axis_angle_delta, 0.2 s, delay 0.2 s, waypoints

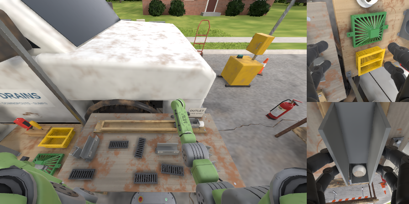R 598 -271 930, 8 -43 -90, 100 -1 9, 49, tips 19 -33 146, 18 32 146, -18 32 146, -18 -33 146. L 237 638 1032, 15 42 -89, 5 90 43, 95, tips 18 56 146, 18 -56 147, -18 -56 147, -18 56 147. Base. Head 0 45. Camera 114 1 1654, 71 0 -71, 0 -100 0

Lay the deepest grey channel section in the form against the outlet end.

right position: 0.3 0.0 -1.4; rotation: -0.01 1.00 0.00 3.9; gripper: 3.4; thumb: 0.0 3.7 -1.6; index: 0.0 -5.4 -3.1; middle: 0.0 -5.4 -3.1; ring: 0.0 5.5 -3.1
left position: 0.0 0.0 0.0; rotation: -0.05 -0.17 -0.98 0.5; thumb: 0.0 0.0 0.0; index: 0.0 0.0 0.0; middle: 0.0 0.0 0.0; ring: 0.0 0.0 0.0
base: 0.0 0.0 0.0
head: 0.1 0.0
